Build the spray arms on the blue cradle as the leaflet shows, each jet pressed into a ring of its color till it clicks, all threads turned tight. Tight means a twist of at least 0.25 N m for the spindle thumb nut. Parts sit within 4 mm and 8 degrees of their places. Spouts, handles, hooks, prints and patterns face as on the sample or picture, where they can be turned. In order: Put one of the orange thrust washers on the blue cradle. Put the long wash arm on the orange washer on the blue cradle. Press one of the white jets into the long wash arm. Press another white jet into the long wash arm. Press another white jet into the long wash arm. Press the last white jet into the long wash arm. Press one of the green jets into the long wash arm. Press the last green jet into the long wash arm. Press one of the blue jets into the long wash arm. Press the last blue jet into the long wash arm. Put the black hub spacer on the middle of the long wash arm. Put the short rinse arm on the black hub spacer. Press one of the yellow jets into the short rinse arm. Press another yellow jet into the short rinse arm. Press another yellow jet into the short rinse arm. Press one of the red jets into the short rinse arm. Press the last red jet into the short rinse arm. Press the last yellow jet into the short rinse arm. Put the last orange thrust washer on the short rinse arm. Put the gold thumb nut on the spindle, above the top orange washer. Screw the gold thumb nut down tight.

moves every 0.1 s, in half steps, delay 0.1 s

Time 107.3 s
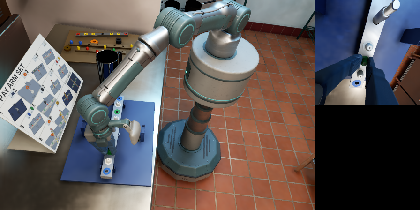C550 R474708362519598499598481497015e525605423

hold
R506524501
R505512503
R504500502
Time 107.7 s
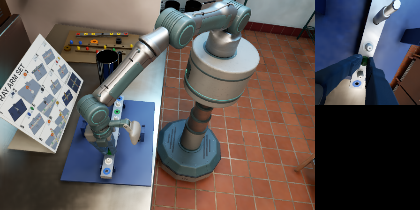C550 R474708362518598499598482497015e524606423

R504494502
R504492502
hold
hold
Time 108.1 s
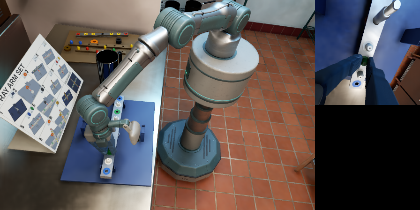C550 R474708362519598499598481497016e525605423

hold
R504492502500500500510
hold
hold
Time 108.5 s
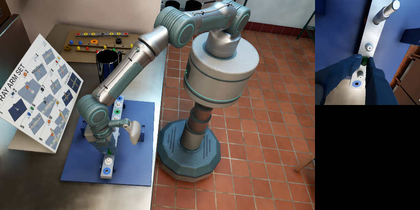C550 R474708362519598499598481497016e525604423

hold
R503488504
R503470504
R504442506500502500500
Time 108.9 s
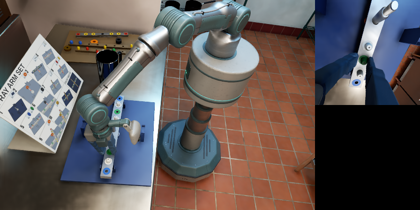C550 R474707362519598499598481497026e525604423

R505418512500508500500
R507408530500514500500
R511412555500520500500
R512428578500524500500
